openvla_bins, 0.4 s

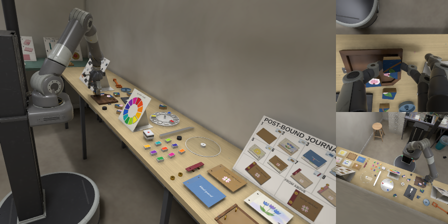R -563 -167 1643, -16 87 47, -54 -47 69, 43, tips 0 -35 176, 30 94 176, 0 31 178, -30 95 176. Base. Camera 625, 12 -91 -40

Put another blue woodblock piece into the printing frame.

128 131 128 126 130 128 47 128 128 128 128 128 128 128 128 128 128 128 128 128 128 128
